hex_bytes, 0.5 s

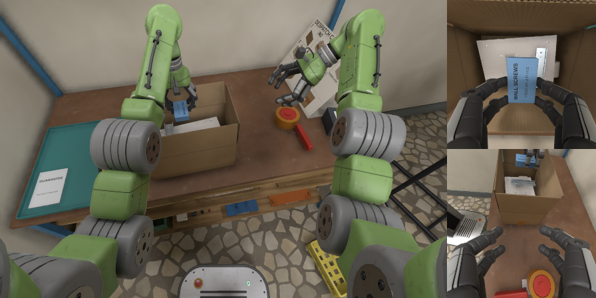R 179 445 532, -66 75 -2, -19 -14 97, 60, tips 19 -38 147, 18 38 146, -18 38 146, -18 -38 146. L -146 487 517, -1 100 0, -98 -1 -22, 39, tips 19 28 146, 18 -27 146, -18 -27 146, -18 28 146. Base. Head 0 55. Camera 735, 0 82 57, 100 0 0

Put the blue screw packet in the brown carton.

8038048058008008008668008008008008008008008008008008008008047EDD8B800800800CFC800800800800800800800800800800800800800800800800800
